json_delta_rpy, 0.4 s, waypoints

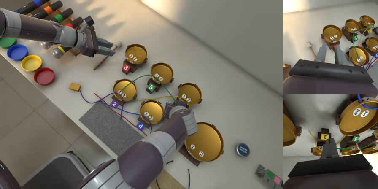R 704 -169 87, 45 24 -86, -48 88 0, 2. L 678 191 130, 71 -41 -57, -50 -87 1, 30. Camera 401 -199 749, 34 22 -91, 71 -69 10

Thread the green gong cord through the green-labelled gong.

{"right": {"position": {"x": -1.9, "y": -39.9, "z": 3.0}, "rotation": {"roll": -0.6, "pitch": 1.1, "yaw": -0.5}, "grip": 0.00}, "left": {"position": {"x": -0.2, "y": 0.3, "z": -0.2}, "rotation": {"roll": 0.3, "pitch": -0.4, "yaw": -0.6}}}
